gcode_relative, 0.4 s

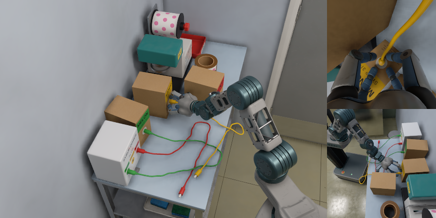R 752 -261 865, 84 -22 -50, 17 97 -15, 43, tips 0 -31 158, 30 0 157, 0 32 157, -30 0 157. Camera 108 650 2089, 41 -52 -75, -82 -57 -5

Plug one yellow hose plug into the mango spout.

G91 G1 X-36.7 Y-7.0 Z24.5 A0.2 B0.1 C0.3 S5.5
M100 (thumb) 0.0 16.7 -6.5
M100 (index) -23.6 0.0 -10.6
M100 (middle) 0.0 -33.8 -13.5
M100 (ring) 35.7 0.0 -14.9
